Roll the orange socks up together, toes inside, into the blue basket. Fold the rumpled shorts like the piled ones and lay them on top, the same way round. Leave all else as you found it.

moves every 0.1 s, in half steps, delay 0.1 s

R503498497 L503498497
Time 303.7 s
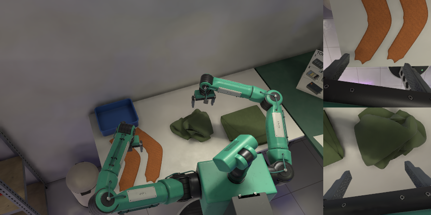C553 R558861524500600499401500486110e647818499 L452855438499600500599501516110e438790347

B500501503
L502498499 B501504512
B503508524
B504512537
B505516548
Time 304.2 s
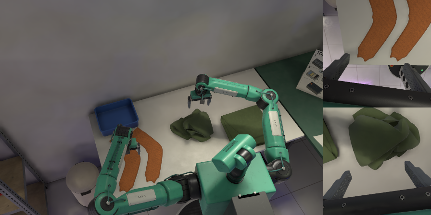C553 R546861523500600499402500479110e636818503 L446854431499600499598501522110e437790338

B506519558
B507522566
R502498499 B507524572
B507525577
B507526580
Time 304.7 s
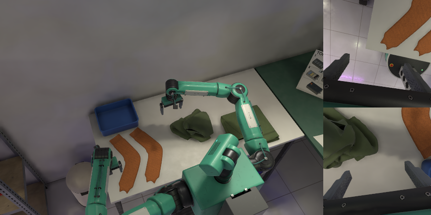C553 R499861510500600499410500457110e591818513 L424855397500600499589501545110e438790305

B508527581
B508526578
B507525575
B506523570
B506520562
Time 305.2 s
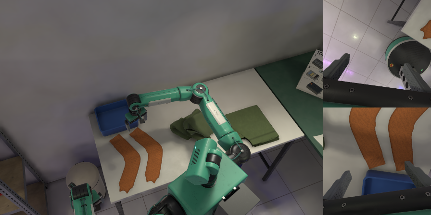C553 R451861482500600499425500433110e539818510 L410855352500600499573500568110e449790268

B506517553
B505514543
B503510531
B502506519
hold
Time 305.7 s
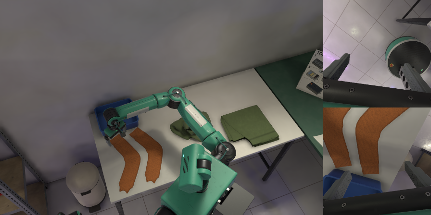C553 R430861463501600500436500423110e513818504 L408855329500600500563500578110e458790251

hold
hold
hold
hold
R509498508500508500460
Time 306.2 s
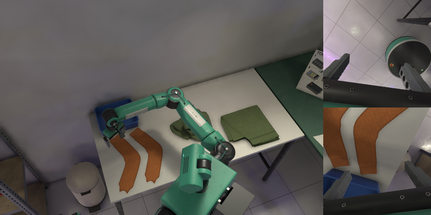C553 R430861463500600499436500423110e513818503 L408855329500600499563501578110e459790251

R520498520500516500460
R528500534500524500460
R534502540500530500469
R535504541500534500500
R535504538500536500500
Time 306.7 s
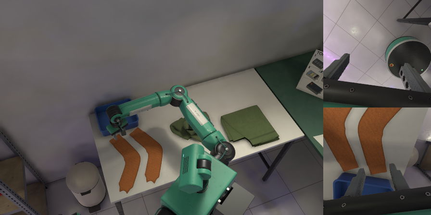C553 R436862471500600499420500440050e520818509 L408855329500600499563501578110e458790251

R534506537500536500500
R533508535500534500500
R531512534500534500500
R531514534500536500500
R530516532501536502500
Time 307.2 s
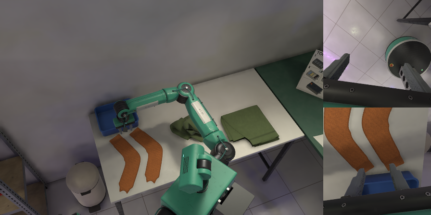C553 R444865481500600499405500468050e530820515 L408855329500600499563501578110e458790251

R529516531501534502500
R527518529500534500500
R526520528500534500500
R525522526500536500500
R524524525500536500500
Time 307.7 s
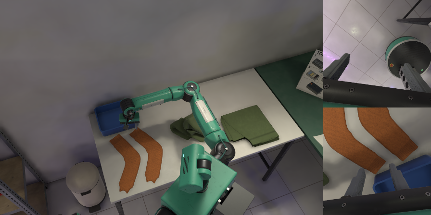C553 R451870488500600500400500500050e538822519 L408855329500600499563501578110e458790251

R524526522500534500500e525506511
R522526520500534500500
R521526519500534500500
R520532517500536500500
R520534517500536500500
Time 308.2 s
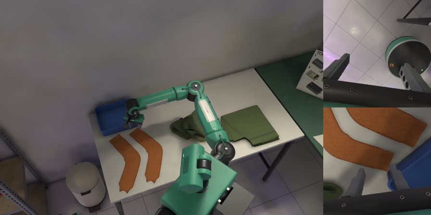C553 R456878493500600500405500531050e544825522 L408855329500600499563501578110e458790251

R519536516500534500500
R520544514500534500500
R519556513501532502500
R516576510501528502500
R512588508500522500500
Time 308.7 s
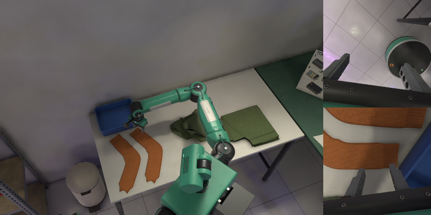C553 R460892497500600501418500558050e548831524 L408855329500600499563501578110e458790251

R510578505500516500500e498532501
R507556505498512501500e504520502
R506528500
hold
hold
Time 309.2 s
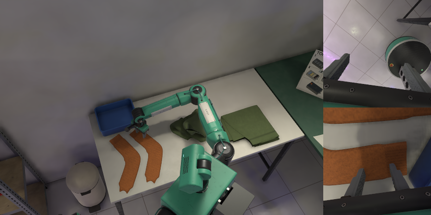C553 R461905498500600500424500565050e549836524 L408855329500600499563501578110e459791251

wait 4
R503498500
hold
hold
R503498500
L503500500502500499500
L501504502504502499500e489516493
L500510503506502498500e484528490
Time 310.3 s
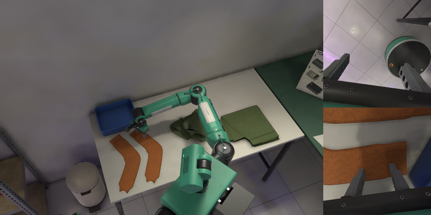C553 R461905498500600500424500565050e549836524 L408855329501600501563499577110e458792251

L501516504507504496500e478542487
L499520508510504494500e474554485
L499522514513506494500e470564486
L498528520515508493500e464574489
L498530528515512493500e455582493
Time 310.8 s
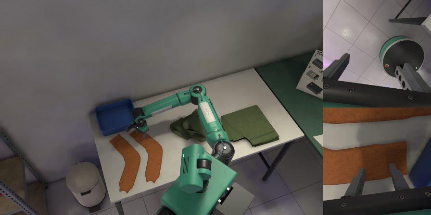C553 R461905498500600500424500565050e549836524 L407861332506599511567488574110e452806247

L498532538515516493500e446588501
L500532550515518493500e438590513
L504530560513522491500e430592525
L505528571513526494500e423590539
L508524580512528495500e421582549
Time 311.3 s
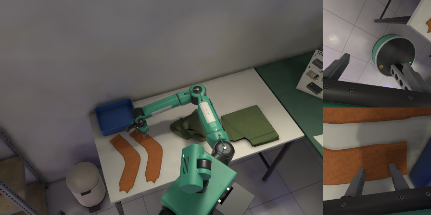C553 R461905498500600500424500565050e549836524 L406870346517596521577474558110e436829251

L511516587510530497500e418574564
L514510593507534499500
L518502598505536503500e415552588
L520496598502538506500e420520594
L525488597501538510500e425500600
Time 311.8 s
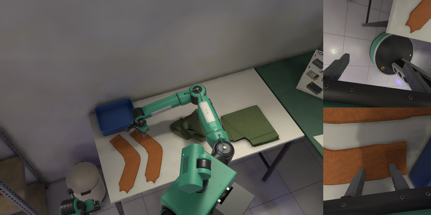C553 R461905498500600500424500565050e549836524 L409873370523595521591471530110e415843271

L528486592499536511500e434496601
L527482585496534514500e442484602
L529478578495534515500e449474604
Re499502498 L528478570493532516500e458468599
L526478562494528518500e469464590
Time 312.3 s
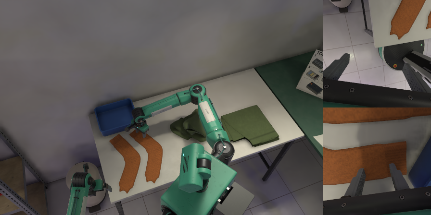C553 R461905498500600500424500565050e549836524 L416869392517598510599483501110e401838297

Re494506500 L524476553494524518500e478456582
L521478543493520516500e484456574
L517482535492516515500e488466563
L513484528493514514500e493468553
L511488519496510511500e497472537
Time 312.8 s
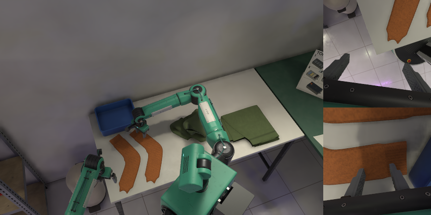C553 R461905498500600500424500565050e549836524 L420864403504600501599497484110e397828315

L509490513498506507500
L505494506498504504500
hold
L502498499
hold
hold
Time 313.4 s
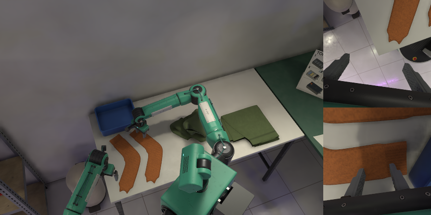C553 R461905498500600500424500565050e549836524 L421863405500600500598500480110e397825318

hold
hold
L503498497
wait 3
L514504504500508500460
L526514509500516500460
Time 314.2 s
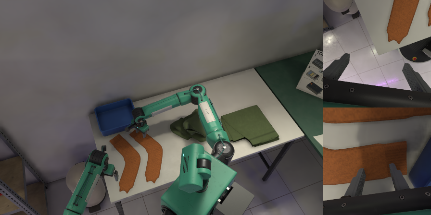C553 R461905498500600500424500565050e549836524 L422863405500600500598500478110e397825318

L540524516500526500460
L549532521500532500460
L555534522500536500500
L555534522500538500500
L555536522502538499500e498512544
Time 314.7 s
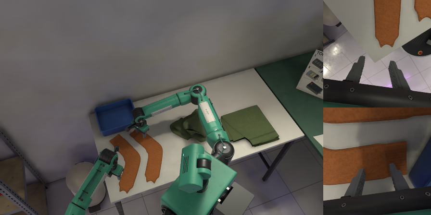C553 R461905498500600500424500565050e549836524 L434871411500600500587500452049e396829328

L555536522502536499500
L555536522500536500500
L555534522500536500500
L553534523500536500500
L555534522500536500500
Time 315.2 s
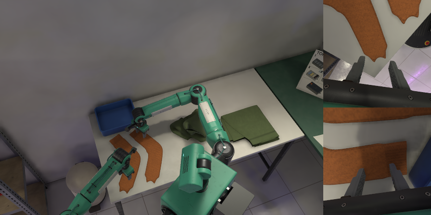C553 R461905498500600500424500565050e549836524 L448881417500600500567500426049e396833341

L555536522500536500500
L555534522502536499500
L553534523502536499500
L552534521500536500500
L554536520500538500500
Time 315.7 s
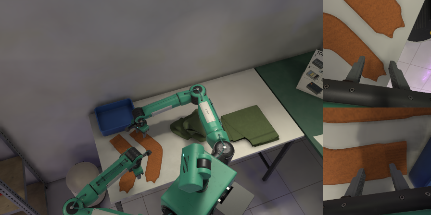C553 R461905498500600500424500565050e549836524 L462890423500600499539499408049e398839357

L555536522502538499500e518520555
Re496502501 L555534522502536499500e518516555
L552534521501536502500
L552536521501536502500
L552532521502534499500
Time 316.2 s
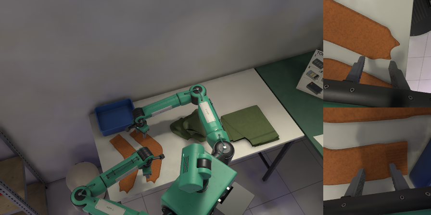C553 R462905498500600500424500565050e549836524 L476900429500600500506500400049e404843372

L544528515502528499500
L530520511500522500500
L515508505
L506502500
hold
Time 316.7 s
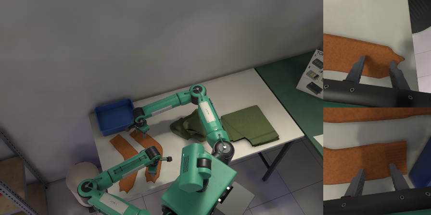C553 R462905498500600500424500565050e549836524 L483905432500600500490500401049e408846379

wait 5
R500500497 L500500497
R500504497 L500504497
R500506497 L500508497
R500508497 L500508497
R499508498 L500508497
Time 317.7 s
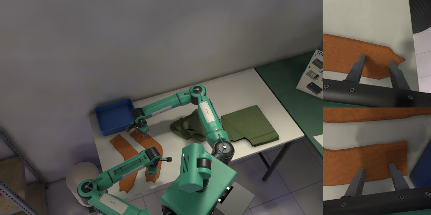C553 R462906498500600500424500565050e549837524 L483906432500600500490500400049e408847379

R499508498 L500508497
R502506499 L500508497
R502506499 L499508498
R500508497 L500508500501502502500
R499508498 L502508499
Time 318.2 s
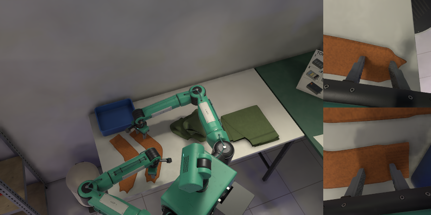C553 R461909498500600500424500565050e549838524 L483909432500600500490500401049e408849379

R500508497 L500508497
R500508497 L500508497
R500498497 L500498497
hold
hold
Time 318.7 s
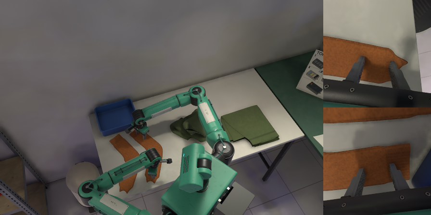C553 R461910498500600500424500565050e549839524 L483910432500600500489500401049e408849379

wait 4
L500500497
R500502497 L500502497
hold
L500502497
R502502499
hold
hold
R502502496502500499495 L500502500500500500495
R509502489 L501504510
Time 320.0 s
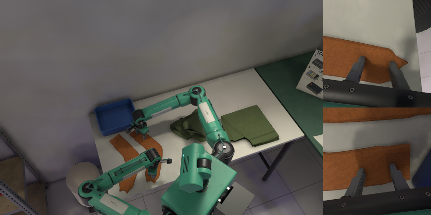C553 R461910498500600500424500565050e548839524 L483910432500600500489500401049e408849379

R517504486500500500495 L503504519500500500495
R518504484 L504502520500500500495
R515504487500500500495 L504502517
R512504490 L502502512502500499495
R508504494500500500495 L501502507
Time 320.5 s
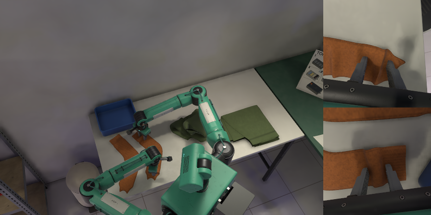C553 R464910495500600500424500565034e551839525 L483910436500600500489500401034e409849381

L500502503500500500495
R503502497500500500495 L500504500
L502502499500500500495
R500504497502500499495
R500504497 L500502497500500500495
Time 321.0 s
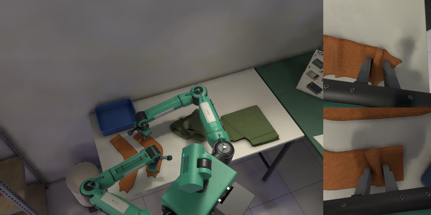C553 R465910495500600500424500565024e551839525 L483910437500600500489500401024e409849382

R500504497500500500495
L500502497500500500495
R502504499500500500495
L502502499500500500495
R502504499500500500497
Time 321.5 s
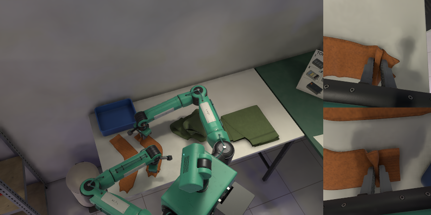C553 R465910495500600500424500565010e551839525 L483910437500600500489500401010e409849382

L500502497500500500497
R502504499500500500497
L499502498500500500497
hold
L502502499
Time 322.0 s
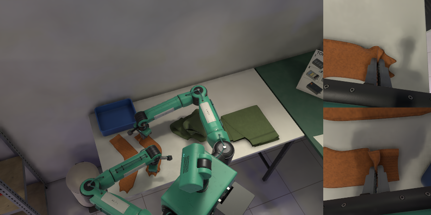C553 R465910495500600500424500565004e551839525 L483910437500600500490500401003e409849382

R500498497 L502496499
R500488497502500499505 L500488497
R500472497 L499474496500500500505
R499456496 L497458497
R496448495 L496450495
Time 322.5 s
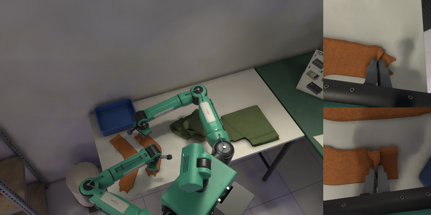C553 R465905494500600501424500565004e551837525 L483905437500600500490500401003e409847382

R493448495 L495450494
R491450492 L489452493500502500500
R488452492 L485454492
R484454490500502500500 L481456490500502500500
R480456488 L477456488
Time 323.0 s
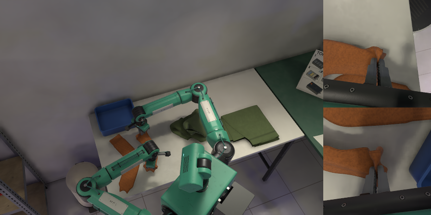C553 R462893493500600500424500565004e549831524 L480893435500600500488500401003e407840379

R476462487500502500500 L471464485500502500500
R470474483500502500500 L465474483500502500500
R466484482500504500500 L459484480500504500500
R462492480500504500500 L456492479500504500500
R460496481500504500500e457496484 L456498479500504500500
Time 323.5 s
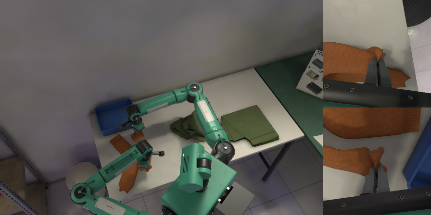C553 R454887489500600500426500568004e540829521 L470887431500600500486500401003e402837369

R460498481e455492481 L456500479
R467498483501502502500e463498484 L460500481500502500500
R476498487e471504488 L470498486
R487500490500502500500e484506493 L482498491
Re490500495
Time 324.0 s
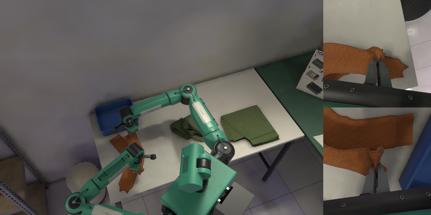C553 R446887486500600500428500569004e532828518 L461887428501600500484500401003e399837359

hold
hold
hold
hold
hold
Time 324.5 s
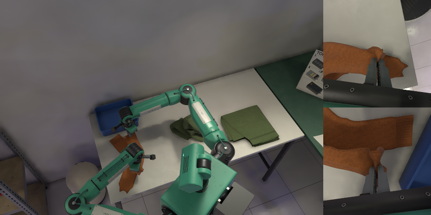C553 R446887486500600500428500569004e532827518 L461887428500600500484500401003e399838359

L503500500
hold
hold
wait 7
R497498497 L497500497500502500500
R492500496 L492502494
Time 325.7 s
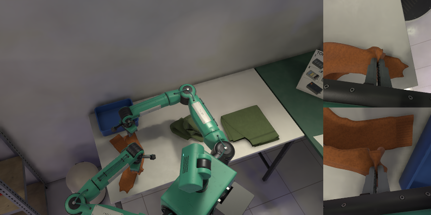C553 R445887486500600500428500569004e532827518 L461887428500600500484500401003e399838359

R486502493500502500500 L485504492
R485504492 L481506490501502502500e493500480
R484506490498502501500 L480508488e495500478
R484508490 L480508488500502500500e496502477
R484508490500502500500 L481512490498502501500
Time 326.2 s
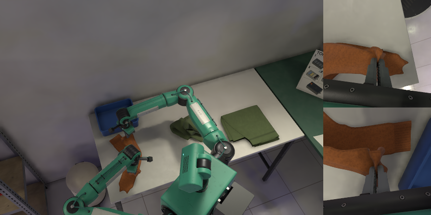C553 R441889484500600500429500570004e528828516 L456889425500600500482500402003e398838354

R482508491501502502500 L482512491
R485512492 L484514490500502500500
R486512493500502500500 L484514490
R486514493 L485516492
R488516492 L485516492
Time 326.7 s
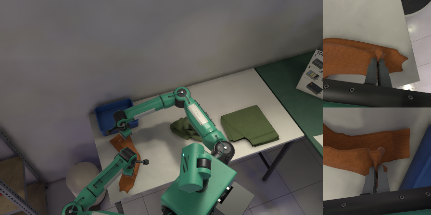C553 R437892482500600500430500571004e524830513 L451893423500600500481500402003e397840349

R489516493 L486518493
R490516495 L488518495
R490518495 L489520493
R492518494 L489520493
R492518494 L490520495
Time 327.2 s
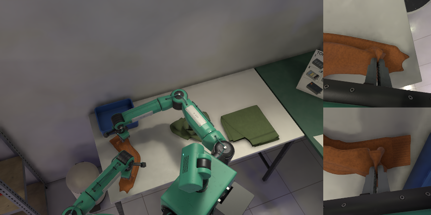C553 R434897481500600500430500571004e521833512 L447899422500600500481500402003e396843345

R493518495 L493520498
R502520493 L497520503
R509518489 L501518507
R514516488 L505514512
R515516487 L506512516
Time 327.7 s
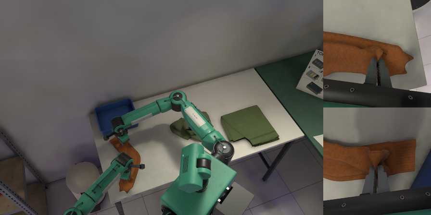C553 R434902479500600500430500571004e520835511 L446904423500600500481500402003e396846345

R515518487 L506512516
R515518487 L505512512
R514516488 L503512510
R509516492 L504512507
R498512501 L503510497
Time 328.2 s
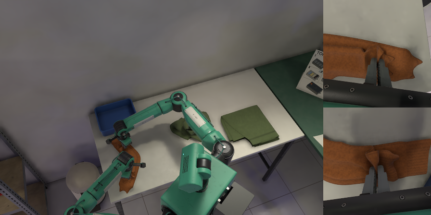C553 R437907476500600500430500571004e521838512 L447907426500600500481500402003e397848349

R491506511 L500504487
R485500516 L498500479
R483500517 L498498479
R486500514 L497498481
R491498508 L500498487
